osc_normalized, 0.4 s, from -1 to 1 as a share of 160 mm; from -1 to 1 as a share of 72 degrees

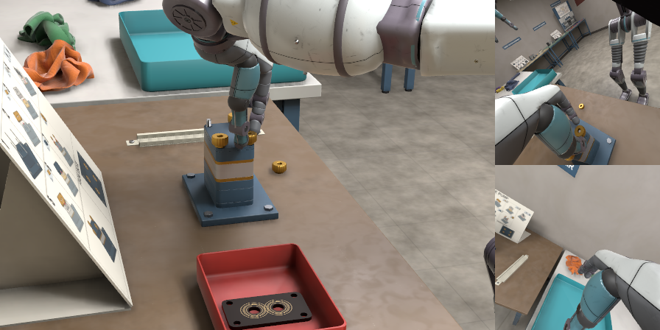R 545 -429 444, 0 0 -100, 100 0 0, 119, tips 21 -14 152, 30 130 154, 6 130 155. L 681 195 133, 0 2 -100, 47 88 2, 16, tips 22 -32 154, 23 -83 155, 9 -54 89. Camera 837 1342 585, -12 -91 -40, -99 13 1

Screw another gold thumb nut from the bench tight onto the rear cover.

[-0.001, 0.000, 0.000, 0.000, 0.000, 0.000, -1.00, 0.000, 0.000, 0.000, 0.000, 0.000, 0.000, 0.000, 0.000, 0.000, 0.007, 0.011, 0.003, -0.006, -0.001, 0.418, 0.74, 0.000, 0.000, 0.000, 0.000, 0.000, 0.000, -0.003, -0.002, 0.017]
